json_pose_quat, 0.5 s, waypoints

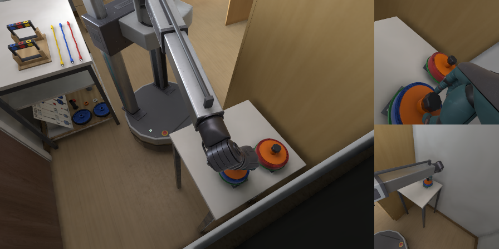R 759 -322 874, 0 -1 -100, 41 91 -1, 21, tips 15 19 122, 15 76 123, 7 36 87, -8 31 78, -19 32 70. Base. Camera 775 -644 1528, -33 43 -84, 77 64 2
{"arm": {"position": [0.759, -0.322, 0.874], "rotation": [0.003, 0.210, 0.978, -0.005], "gripper": 0.021, "thumb": [0.015, 0.019, 0.122], "index": [0.015, 0.076, 0.123], "middle": [0.007, 0.036, 0.087], "ring": [-0.008, 0.031, 0.078], "little": [-0.019, 0.032, 0.070]}, "base": [0.000, 0.000, 0.000]}

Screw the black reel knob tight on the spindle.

{"arm": {"position": [0.758, -0.321, 0.875], "rotation": [-0.002, 0.211, 0.977, -0.003], "gripper": 0.011, "thumb": [0.015, 0.027, 0.122], "index": [0.015, 0.068, 0.123], "ring": [-0.009, 0.031, 0.077], "little": [-0.018, 0.032, 0.071]}}
